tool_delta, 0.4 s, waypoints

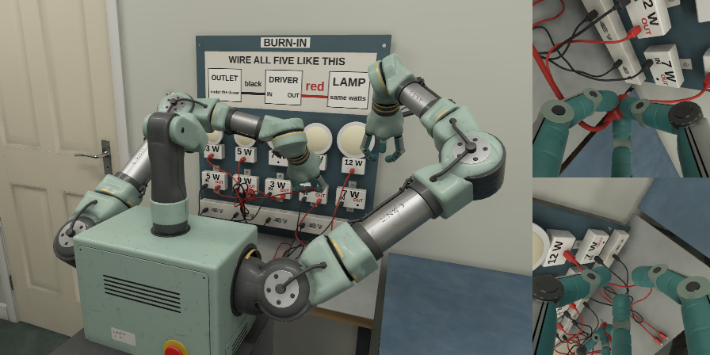R 305 210 960, 18 83 53, -26 56 -79, 23, tips 0 -19 147, 17 10 146, -17 10 147. L 140 320 1016, 36 72 60, 17 -68 71, 5, tips 0 7 143, 12 -5 145, -11 -5 145. Base. Camera 583, 1 28 96, 100 -2 0

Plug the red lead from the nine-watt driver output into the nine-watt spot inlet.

R500500500500500500499i500500500m501499498 L530566521485496491501t500488493i476511484m523512484 B500500500
